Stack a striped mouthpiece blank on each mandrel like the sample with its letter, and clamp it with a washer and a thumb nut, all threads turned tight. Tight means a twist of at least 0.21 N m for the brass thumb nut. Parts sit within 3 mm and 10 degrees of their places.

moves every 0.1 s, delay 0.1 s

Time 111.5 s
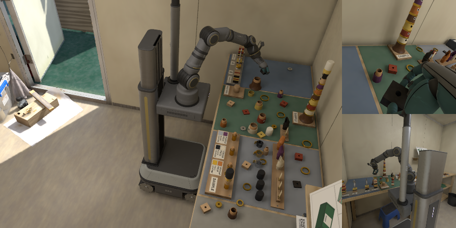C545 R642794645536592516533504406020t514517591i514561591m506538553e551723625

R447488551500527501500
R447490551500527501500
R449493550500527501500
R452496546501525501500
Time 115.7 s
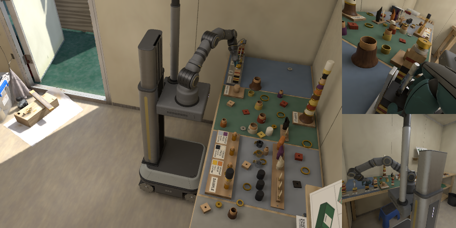C545 R613814681537592490475499403021t513516591i514562592m506538553e556745652

Rt500497500i500502500
Rt499495500i499505500m500500501
Rt498496500m500499505
Rt499498500m500500505
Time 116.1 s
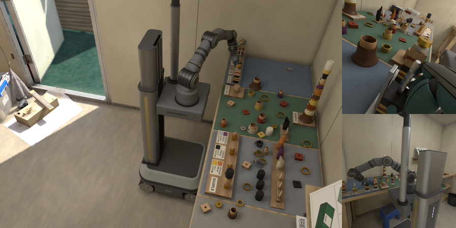C545 R613815681537592490475499403026t513513591i513565592m506538553e556745652

R501497499m500500505
R501486499t501500500m500500505
R501472498
R500454495e489484495
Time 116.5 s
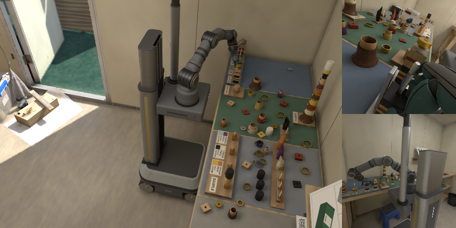C545 R613813681537592490475499403029t512511591i513567592m506537560e556744652

R499441490500502500500
R498435478499504499500
R498436464499507499500m500500501
R497442450499510498500
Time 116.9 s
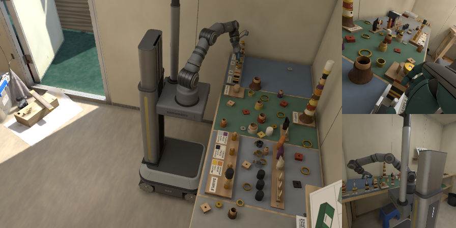C545 R612794678537592489473499404029t513511591i513567592m506537562e552737648

R495449441499512498500
R494458434499513497500
R493464431499513498500
R492470428498513498500
